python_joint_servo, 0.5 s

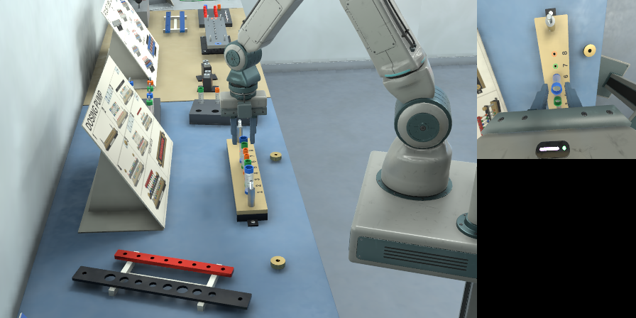R joints -4 25 -18 119 12 36 -133, 482 -86 98, 1 -1 -100, -93 -36 0, 33. Torso joints 501. Base. Camera 64 1327 844, 26 -84 -48, -96 -29 -1
arm.servo_j([-0.062, 0.441, -0.309, 2.086, 0.205, 0.634, -2.321])
arm.gripper.move(0.033)
torso.move(0.501)
base.move(0.000, 0.000, 0.000)

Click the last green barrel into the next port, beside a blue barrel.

arm.servo_j([-0.028, 0.350, -0.355, 1.935, 0.192, 0.866, -2.224])
arm.gripper.move(0.029)
